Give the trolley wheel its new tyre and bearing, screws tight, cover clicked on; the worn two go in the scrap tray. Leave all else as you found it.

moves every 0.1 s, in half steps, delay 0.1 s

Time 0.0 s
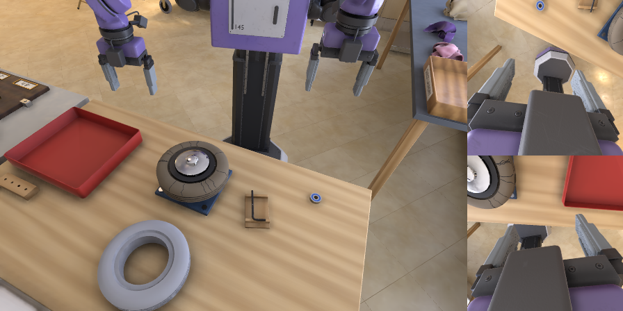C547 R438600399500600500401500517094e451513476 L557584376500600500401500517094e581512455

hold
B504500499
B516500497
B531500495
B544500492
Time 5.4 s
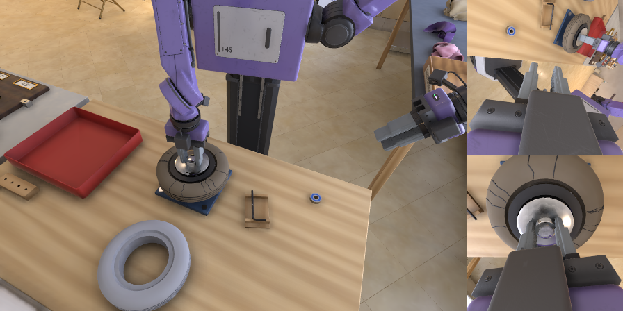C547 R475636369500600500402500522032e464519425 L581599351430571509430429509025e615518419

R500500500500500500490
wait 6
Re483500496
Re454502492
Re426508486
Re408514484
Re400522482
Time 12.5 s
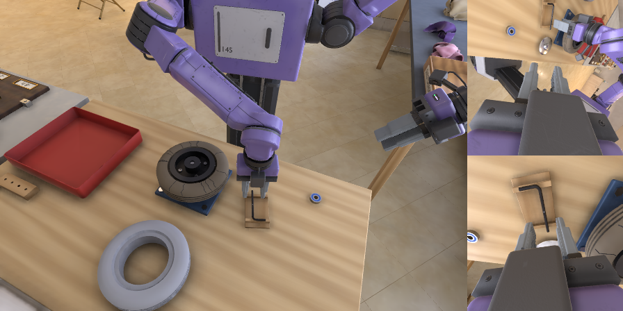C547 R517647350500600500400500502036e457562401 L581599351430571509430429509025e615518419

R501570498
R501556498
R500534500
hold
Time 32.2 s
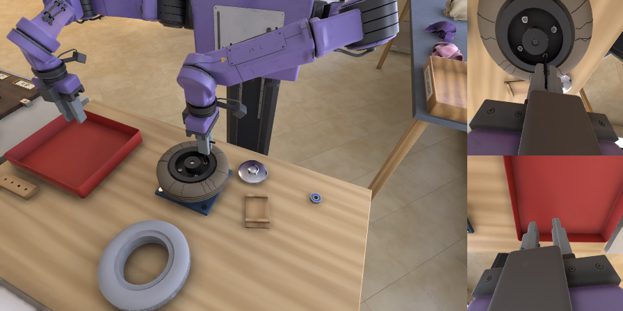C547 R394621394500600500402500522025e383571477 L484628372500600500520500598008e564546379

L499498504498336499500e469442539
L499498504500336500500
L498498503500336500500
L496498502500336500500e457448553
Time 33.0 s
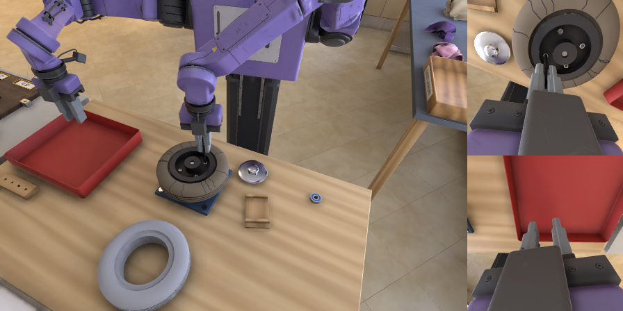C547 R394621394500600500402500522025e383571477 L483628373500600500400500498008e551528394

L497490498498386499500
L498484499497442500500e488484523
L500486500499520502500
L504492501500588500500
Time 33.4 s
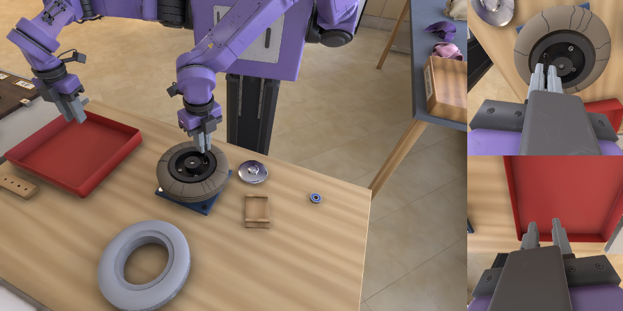C547 R393621394500600500402500522025e383571477 L483627373500600500423500436008e545524402

L506498502500632500500e544526448
L507500500500652500500
L506500499500660500500
L506498499500662500500e548548441
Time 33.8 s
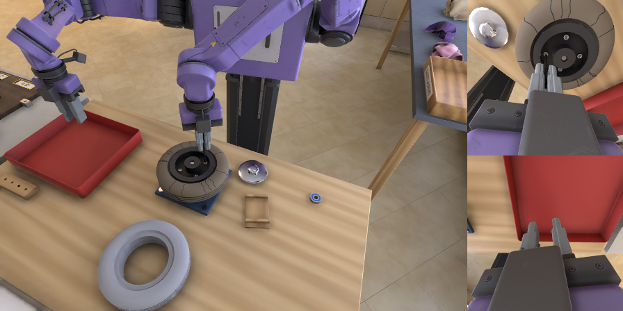C547 R394621394500600500402500522025e383571477 L483626373500600500401500487008e551527395

L505498496500662500500
L503500495500662500500e544558445
L503500492500662500500
L503500492500664500500e534562456
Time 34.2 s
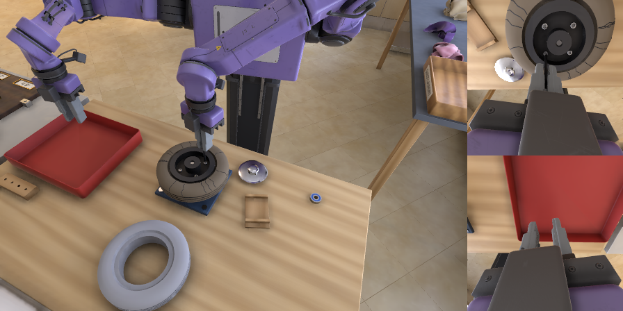C547 R394621394500600500402500522025e383571477 L484626373500600500427500568008e559534387

L502500494500664500500e531562461
L501500496500664500500
L499500494500664500500e523566467
L499500494499664502500
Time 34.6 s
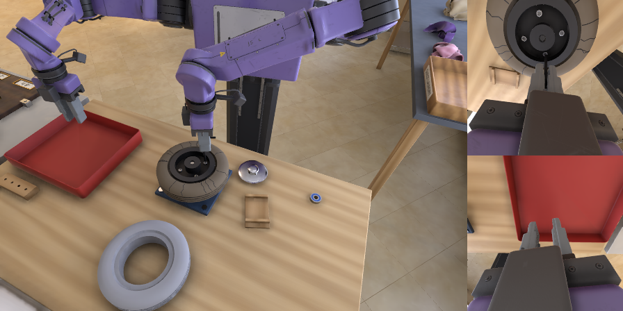C547 R394621394500600500402500522025e383571477 L484626372500600500507500600008e563544380

L498500496499664502500e516566474
L495500497500664500500
L496500499500664500500e507562483
L496500499500662500500
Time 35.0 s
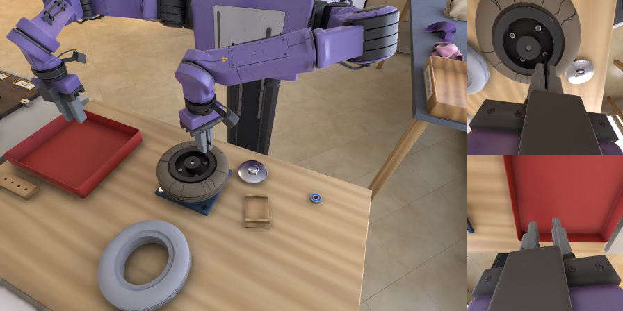C547 R394621394500600500402500522025e383571477 L484626371500600500582500557008e566554376

L496500499500662500500e507564487
L496500499500664500500
L496500502500664500500e503562492
L498500503500664500500
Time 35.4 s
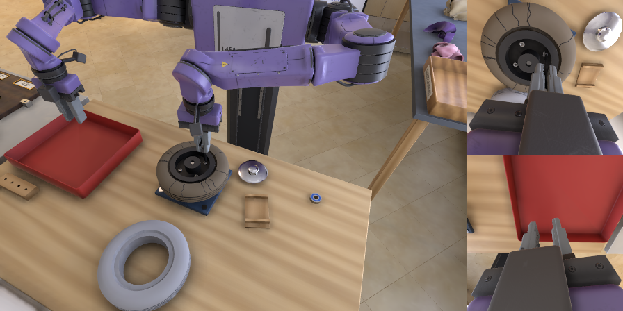C547 R394621394500600500402500522025e383571477 L483626371500600500596500472008e567564374

L497500505502664501500e501562496
L498500503502656501500
L499500504500614500500
L502500501499568502500
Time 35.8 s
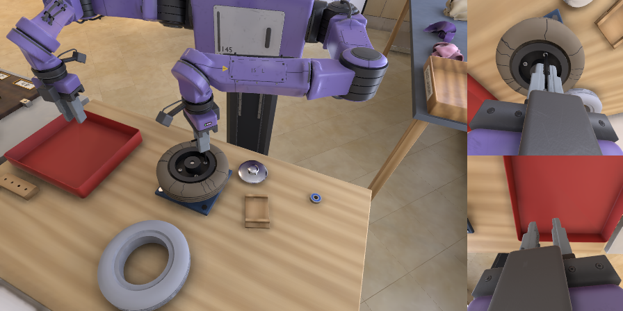C547 R394621394500600500402500522025e383571477 L483626372500600500539500408008e566573373

hold
L500500500
hold
hold
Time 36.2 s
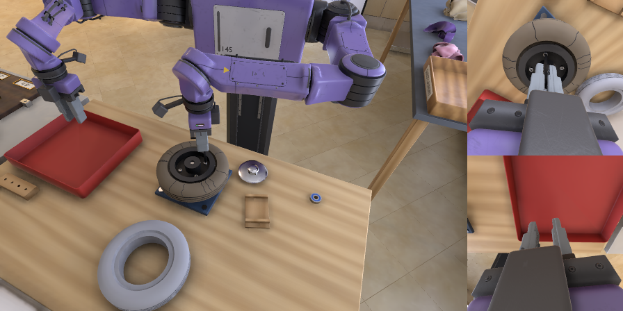C547 R394621394500600500402500522025e383571477 L483626372500600500510500401008e567575373

hold
L499502502
hold
L500508503
L500512503
L499512502
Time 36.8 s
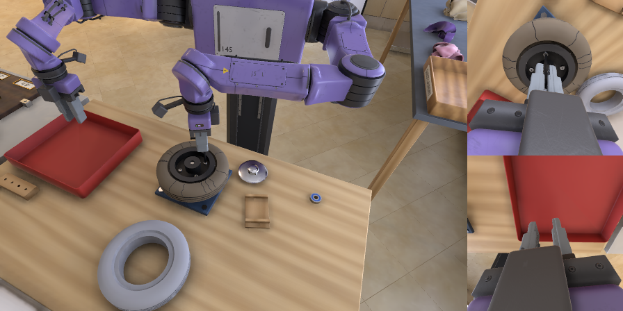C547 R394621394500600500402500522025e383571477 L482626372500600500510500401008e567576373

hold
hold
hold
hold
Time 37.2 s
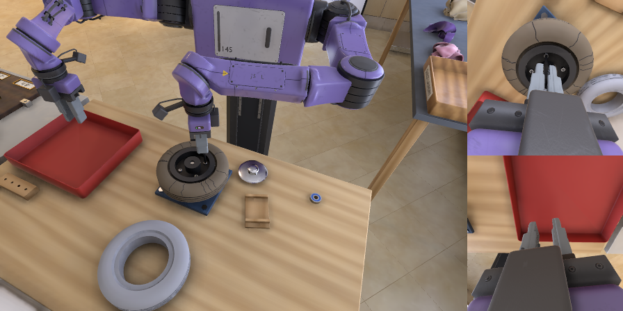C547 R394621394500600500402500522025e383571477 L482628372500600500510500401008e566576373

L501500498500450500500e503490500
L501500496500400500500
L502500494500362500500e500460500
L503500495500346500500
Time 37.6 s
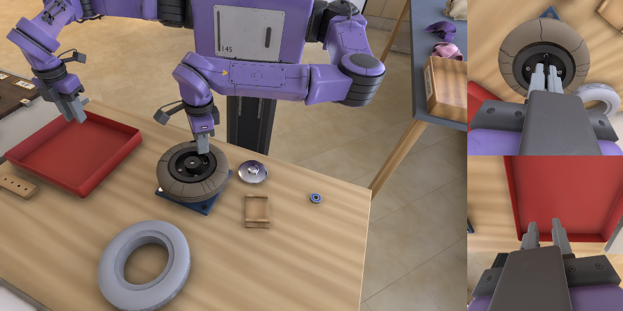C547 R394621394500600500402500522025e383571477 L482628372500600500539500408008e566575373

L503498495500340500500e498446503
L505498496500336500500
L507498497500336500500e500442507
L507498497500336500500
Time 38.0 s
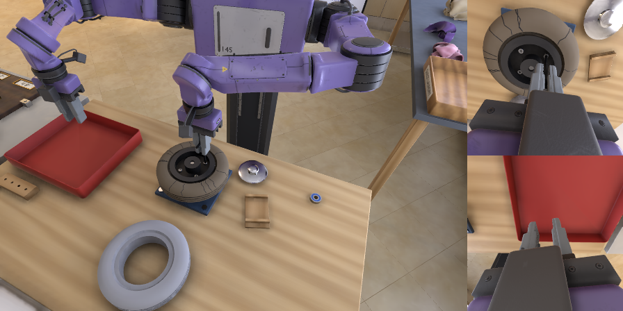C547 R394621394500600500402500522025e383571477 L483628371500600500595500470008e567566373

L507498500500336500500e497444510
L507498500500336500500
L506498502500336500500e493440517
L506498502500336500500
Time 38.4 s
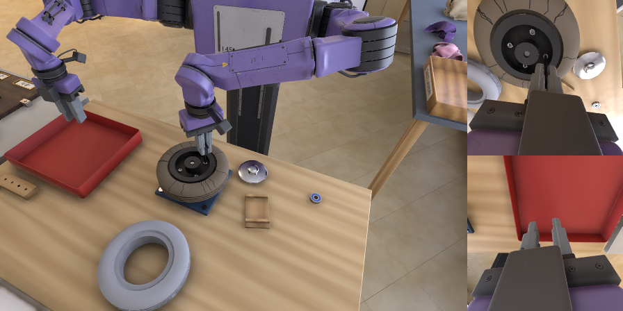C547 R394621394500600500402500522025e383571477 L484628371500600500583500555008e566557375

L505498503500336500500e485438524
L504498505501336498500
L503498507501336498500e476440530
L501498506500334500500
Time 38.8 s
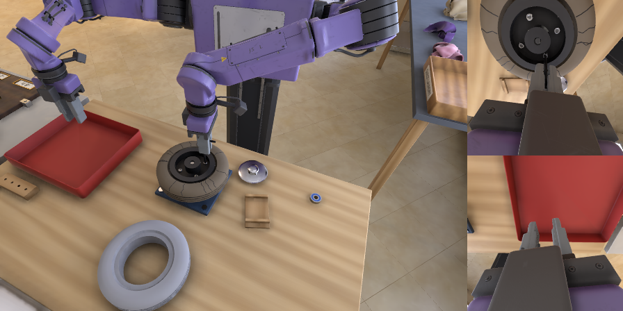C547 R394621394500600500402500522025e383571477 L484628372500600500509500600008e564547379

L499498504500334500500e470440538
L499498504500336500500
L498498503500336500500e465444546
L496498502500336500500
